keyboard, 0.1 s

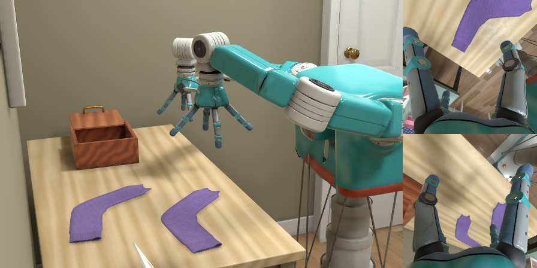R -58 476 1780, 0 100 0, 20 0 -98, 126, tips 0 -73 123, 92 0 112, 0 72 123, -92 0 112. L 17 402 1290, 0 100 0, -20 0 98, 126, tips 0 73 123, 96 0 109, 0 -73 123, -96 0 109. Base. Camera 680, -1 30 96, 100 2 0

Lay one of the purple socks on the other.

R> a1 index 1 0 -1 L> a1 B 3 1 -1.5
